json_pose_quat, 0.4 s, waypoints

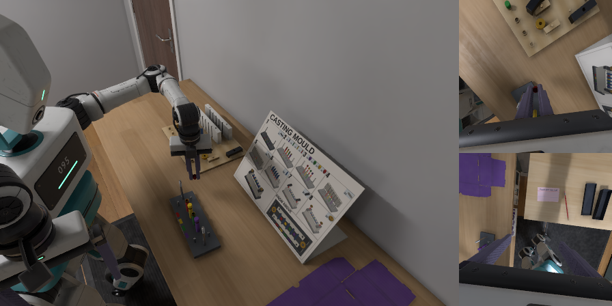R 320 -300 314, 0 0 -100, -82 -57 0, 128. L 438 193 98, 0 1 -100, 99 17 0, 13. Base. Camera 599 -490 822, -4 74 -67, 100 6 0
{"right": {"position": [0.320, -0.300, 0.314], "rotation": [0.002, 0.887, -0.462, 0.000], "gripper": 0.128}, "left": {"position": [0.438, 0.193, 0.098], "rotation": [0.004, -0.643, -0.765, -0.004], "gripper": 0.013}, "base": [0.000, 0.000, 0.000]}

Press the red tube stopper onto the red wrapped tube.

{"right": {"position": [0.320, -0.300, 0.313]}, "left": {"position": [0.426, 0.109, 0.108], "rotation": [0.000, -0.644, -0.765, -0.002], "gripper": 0.000}}
